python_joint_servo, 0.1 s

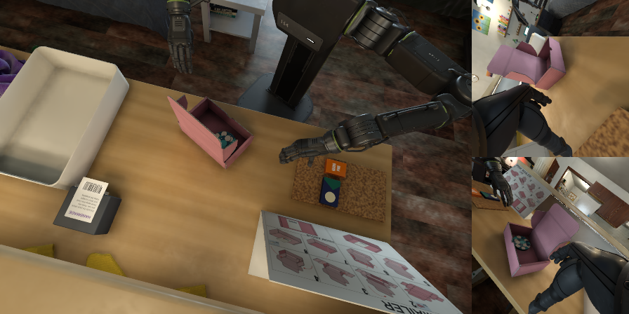R joints 101 65 -85 116 93 -54 17, 505 -172 170, 9 18 -98, 78 60 18, 77, tips 13 -6 105, 17 84 106, 3 85 106, -11 85 102, -23 84 88. L joints 116 74 -116 113 98 -41 -36, 518 274 85, 36 12 -92, -42 90 -4, 78, tips 13 7 104, 17 -82 106, 4 -85 105, -10 -85 102, -23 -84 88. Torso joints 543. Base. Camera 815 220 711, -28 -15 -95, -63 77 6
right.servo_j([1.758, 1.141, -1.487, 2.022, 1.618, -0.944, 0.299])
right.gripper.move(0.077)
right.move_thumb(0.013, -0.006, 0.105)
right.move_index(0.017, 0.084, 0.106)
right.move_middle(0.003, 0.085, 0.106)
right.move_ring(-0.011, 0.085, 0.102)
right.move_little(-0.023, 0.084, 0.088)
left.servo_j([2.020, 1.297, -2.033, 1.981, 1.703, -0.719, -0.620])
left.gripper.move(0.078)
left.move_thumb(0.013, 0.007, 0.104)
left.move_index(0.017, -0.082, 0.106)
left.move_middle(0.004, -0.085, 0.105)
left.move_ring(-0.010, -0.085, 0.102)
left.move_little(-0.023, -0.084, 0.088)
torso.move(0.543)
base.move(0.000, 0.000, 0.000)

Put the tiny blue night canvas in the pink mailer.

right.servo_j([1.759, 1.140, -1.488, 2.022, 1.617, -0.945, 0.300])
right.move_thumb(0.013, -0.005, 0.105)
right.move_index(0.018, 0.084, 0.106)
right.move_middle(0.003, 0.084, 0.106)
left.servo_j([2.000, 1.438, -1.990, 1.892, 1.875, -0.822, -0.928])
left.move_thumb(0.013, 0.007, 0.105)
left.move_index(0.018, -0.085, 0.105)
left.move_ring(-0.010, -0.086, 0.102)
left.move_little(-0.023, -0.085, 0.087)
